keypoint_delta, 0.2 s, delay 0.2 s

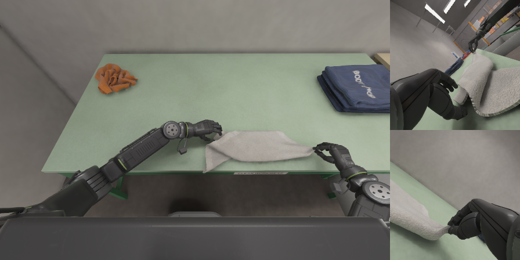R 480 554 263, -14 78 61, 0 -62 79, 0, tips 11 33 105, 19 43 106, 4 44 107, -11 39 102, -23 40 92. L 82 576 338, 53 84 13, -81 55 -21, 44, tips 13 -11 104, 18 -67 105, 3 -68 105, -10 -68 102, -23 -69 91. Base. Head 0 57. Camera 1411, 0 84 54, 100 0 0

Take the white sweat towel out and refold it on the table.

R500500500500500500500500500t507538476i496477488m500485491r500500500l500500500 L511510502502500500507492501t500500500i500500500m500500500r500500500 B500500500
